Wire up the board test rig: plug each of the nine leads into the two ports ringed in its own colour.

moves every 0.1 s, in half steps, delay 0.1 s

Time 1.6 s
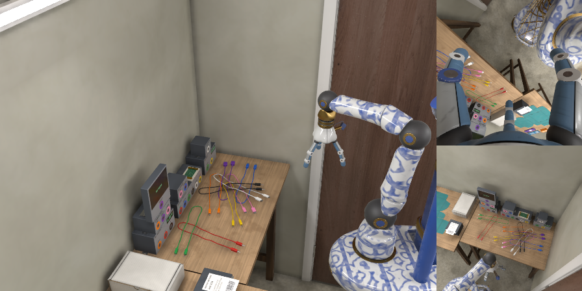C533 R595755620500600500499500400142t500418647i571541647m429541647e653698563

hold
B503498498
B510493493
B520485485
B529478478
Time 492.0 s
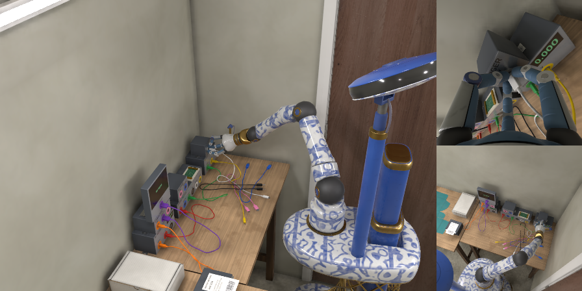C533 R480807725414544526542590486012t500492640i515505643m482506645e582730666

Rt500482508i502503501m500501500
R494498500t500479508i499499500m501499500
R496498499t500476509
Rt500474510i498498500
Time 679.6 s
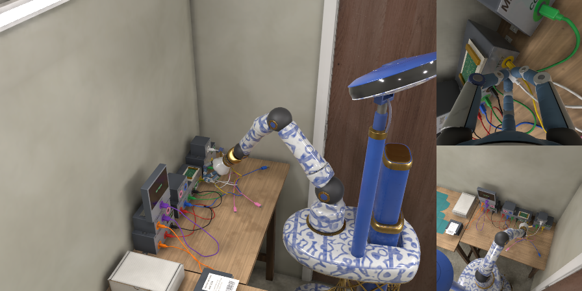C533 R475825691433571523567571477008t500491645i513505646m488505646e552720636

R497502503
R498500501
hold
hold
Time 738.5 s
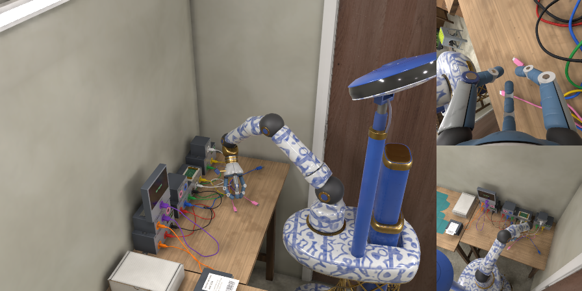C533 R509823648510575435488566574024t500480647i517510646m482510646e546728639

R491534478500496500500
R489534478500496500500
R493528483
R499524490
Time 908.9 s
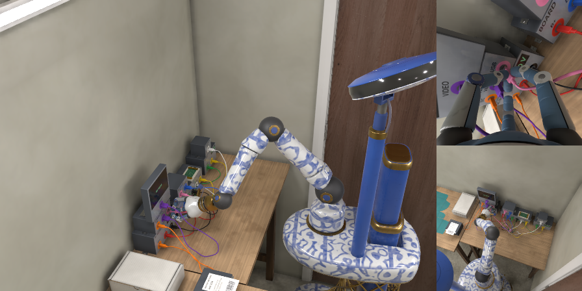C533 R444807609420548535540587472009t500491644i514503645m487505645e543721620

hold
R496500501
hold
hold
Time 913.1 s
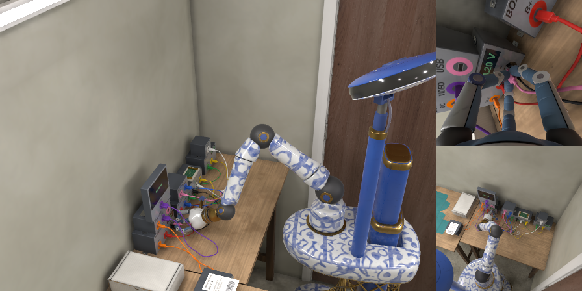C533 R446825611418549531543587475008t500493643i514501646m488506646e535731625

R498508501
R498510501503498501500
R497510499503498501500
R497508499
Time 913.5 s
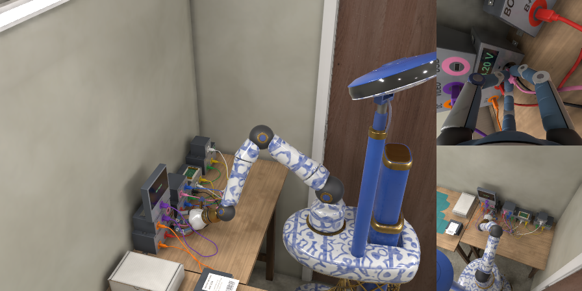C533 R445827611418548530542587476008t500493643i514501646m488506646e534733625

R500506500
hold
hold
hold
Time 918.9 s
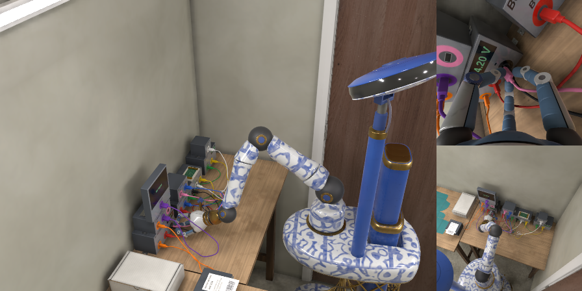C533 R446829610416547528546588489014t500485646i514507647m487507646e533733624

hold
hold
hold
R500502500
hold
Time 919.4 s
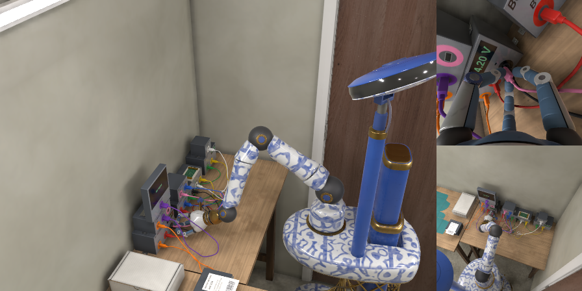C533 R446829610416547527546588489014t500485646i514507647m487507646e533733624

hold
hold
R500502500
R501504502i498499499m501499500
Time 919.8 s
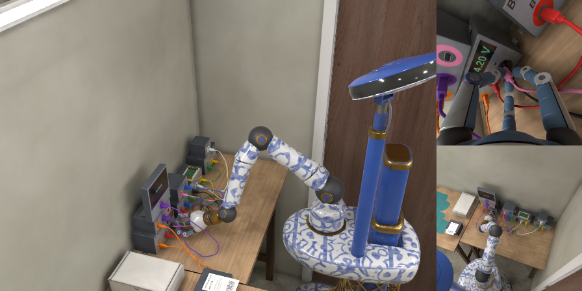C533 R446829610416547527546588489014t500485646i513507647m487507646e533733624

hold
Rm501500500
R498502501500500500500
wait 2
Rt500503499i497499499m503499499
Rt500508497i491495495m508495495
Rt500513494i485492491m515492491
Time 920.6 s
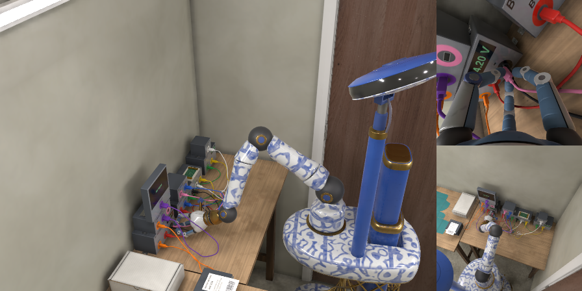C533 R446830610416547527546588489014t500484647i513507647m488507646e533734624

Rt500516492i482490488m518490488
Rm517490489
hold
R501502502
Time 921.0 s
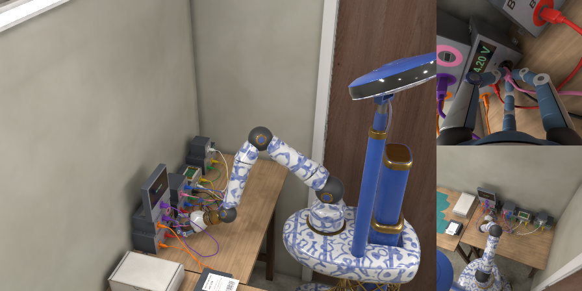C533 R446829610416547527546588489010t500485646i509507645m490506645e533734624

R500500500
hold
R500498500
R500496500
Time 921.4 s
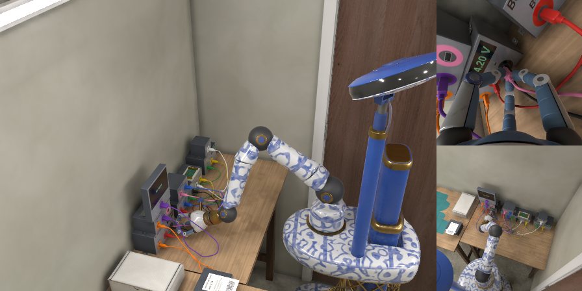C533 R446829610416547527546588489008t500485646i507507644m491506645e533733624

R503494501t500513494i490491493m512492492
R503490501t500511495i493493495m509493494
R506486500
R508484499t500512494i491492494m511492493
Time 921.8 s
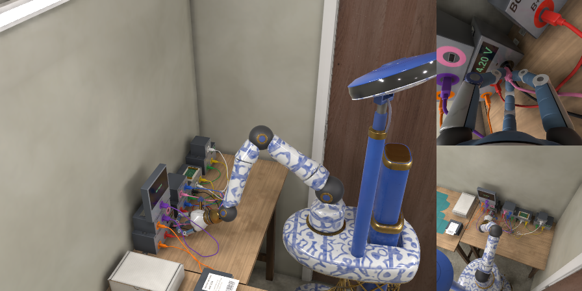C533 R446828610416547527546588489007t500486646i506507644m491507645e534732624

R506488500t500510496i493493496m509493495
R503490501t500510495
hold
hold
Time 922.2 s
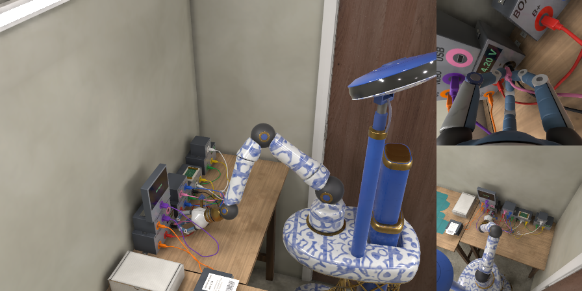C533 R447825611416547527546588489006t500486646i506506644m492507644e536730624

hold
R502492499499502504500
R504484499499504509500
R506476498497506511500
R506474498496508514500
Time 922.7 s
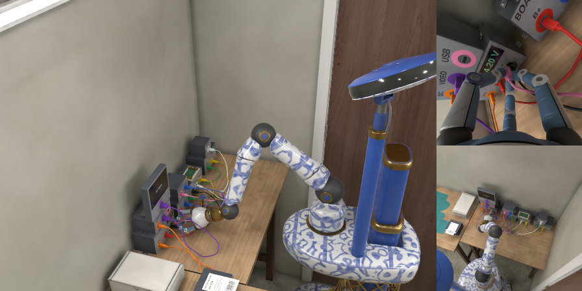C533 R448824611415545528543589488006t500486646i506506644m492507644e536730624

R503472497495510516500
R501472496495510518500
R500472494495512518500
R498472492493512519500
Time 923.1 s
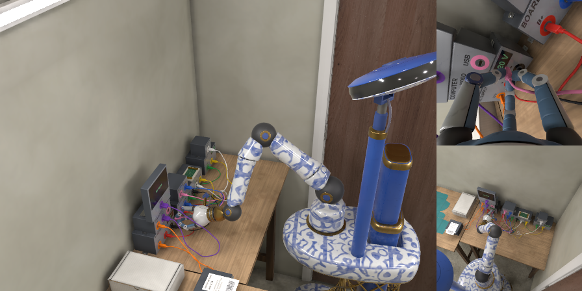C533 R448818610412536532532593483006t500486646i506506644m492507644e536729623

R495474491493512519500
R493478492495510518500
R491480492497510518500
R492482494497508516500
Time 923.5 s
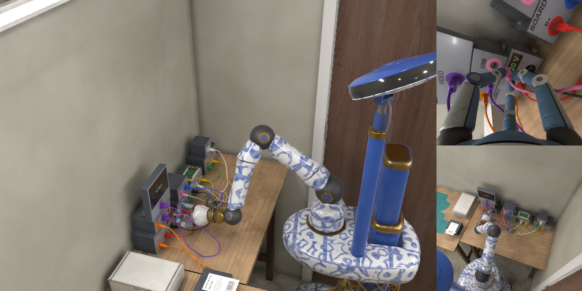C533 R447812609411526538518596477006t500486646i506506644m493507644e534731621

R492486494496508514500
R494490495497506511500
hold
R497498499499502503500
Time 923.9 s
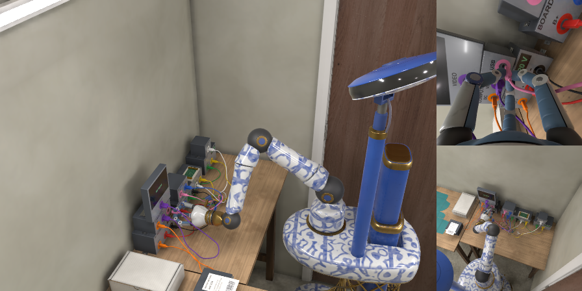C533 R446809608411518542507596474006t500486646i506506644m493507644e532733619

hold
R500500500
hold
hold
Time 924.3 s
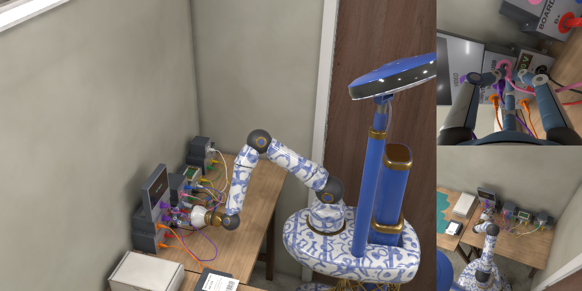C533 R445809607411517543506596474006t500486646i506506644m493507644e532734619

R496498499500502500500
R494498500500504500500
R494498500
R494498502500502500500
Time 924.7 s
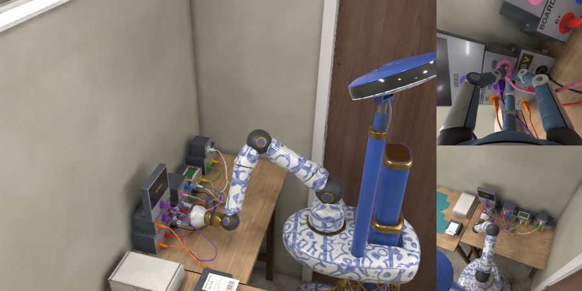C533 R445809608412517544506596474006t500486646i506506644m493507644e531734619

R496498501t500512494i492493494m509492494
Rt500513494i490492493m511491493
Rt500515492i488491491m513490491
Ri488490491m514490491
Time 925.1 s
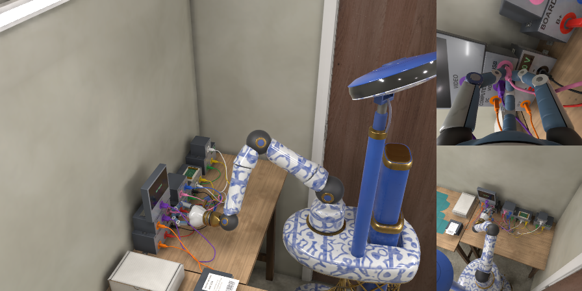C533 R444809608412517544505596474006t500486646i506506644m493507644e531734619

Rt500515492
hold
Rt500516492i487490491m514489490
Rt500517491i486489489m515489489
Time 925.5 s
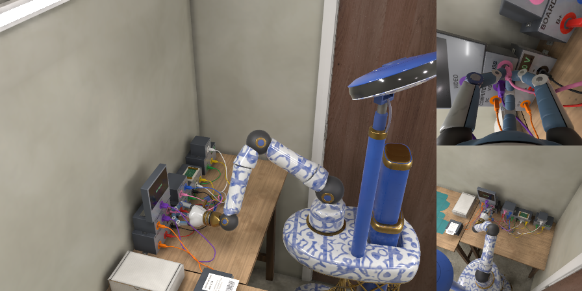C533 R444809608412517544505596474005t500486646i506506644m493506644e531734619

R499498498t500512494i491493494m509492494
R497498499t500514493i489491492m512491492
R496500499t500512494i491493494m510492494
R496500501t500514493i489491492m512491492
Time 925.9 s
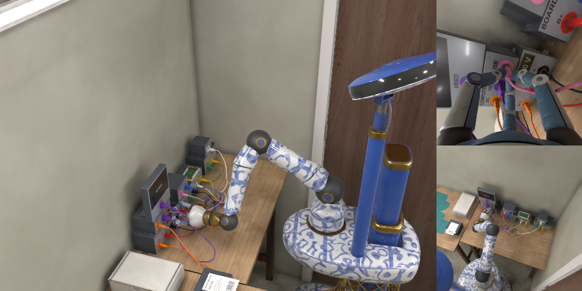C533 R444808607412517544505596474005t500486646i506506644m493507644e531734619

R496500501t500516492i487490491m514489490
R494500502t500517491i485489489m516488488
R494500502
hold
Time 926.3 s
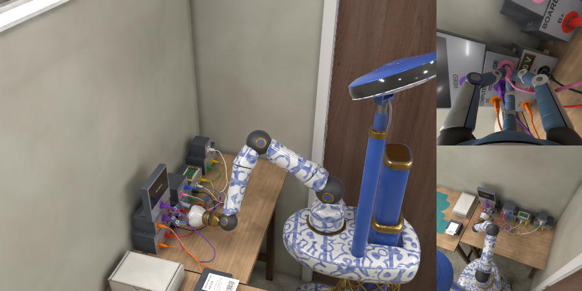C533 R444808607412517544505596474005t500486646i506506644m494506644e531734619

Rt500517491
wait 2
R495500504501502502500t500523486i479485482m522485482
R493502504t500524485i477485481m523484480
R490502503501500504500t500525485i477484480m524484480
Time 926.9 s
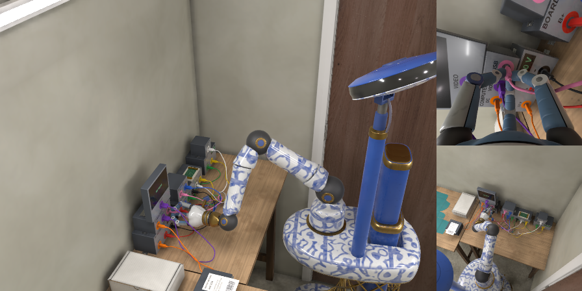C533 R443808608412516544505596474004t500487646i506506644m494506644e531735618

R489502506501500504500
R489502506501502504500
R489502506499502504500
hold
